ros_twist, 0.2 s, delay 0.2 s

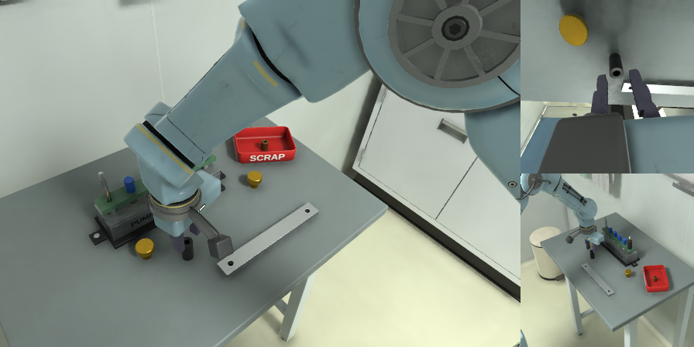R 598 182 57, 0 0 -100, 30 -95 0, 29. Camera 297 335 527, 50 -52 -69, -65 -75 8

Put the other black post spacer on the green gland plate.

twist: {linear: {x: 0.004, y: -0.010, z: -0.026}, angular: {x: 0.00, y: 0.00, z: 0.00}}
gripper: {position: 0.029}
